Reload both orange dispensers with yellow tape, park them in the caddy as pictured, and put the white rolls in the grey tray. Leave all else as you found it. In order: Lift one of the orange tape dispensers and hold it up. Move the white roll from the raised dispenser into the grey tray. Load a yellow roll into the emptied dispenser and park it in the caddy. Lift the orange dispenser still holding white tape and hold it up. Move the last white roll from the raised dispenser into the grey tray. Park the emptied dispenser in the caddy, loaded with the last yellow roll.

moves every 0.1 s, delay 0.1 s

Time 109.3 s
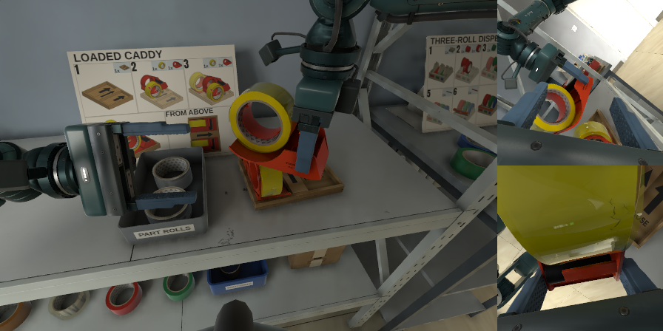C540 R525557323501600500536500593076e591498290 L481546303600500506503591459080e371565252 E497540

R510500518500468501500e504511505 Le500501499
R510499518500467501500e503510505
R510499518501467501500
R509499517501468500500
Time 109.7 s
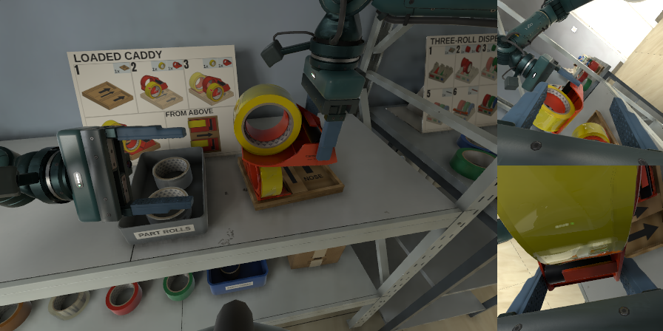C540 R530557331501600500487500599076e593503293 L481546302600499506503591459080e371566251 E497540

R509498518501468500500
R509498518500467501500
R510499518500467501500
R510500517501468500500e499506504
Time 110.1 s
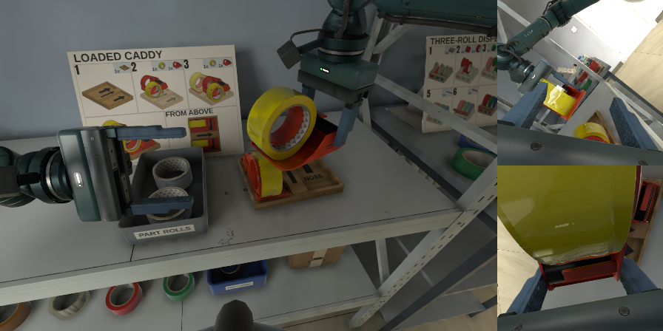C540 R534556339501600501441500581076e593508295 L481546302600499506503591459080e371566251 E497540

R510499517501468500500e498505504
R509499518500467500500e497506505
R510499518500467501500e496506506
R510499517500468501500e497506505
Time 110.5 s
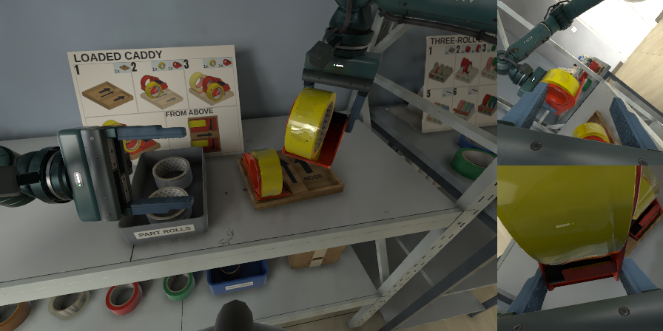C540 R538556346501600502412500548076e593511297 L481546302600499506503591459080e371566251 E497540

R509499517500468500500e495505505
R508502516500469500500
R508508514500473500500
R506522510500482500500
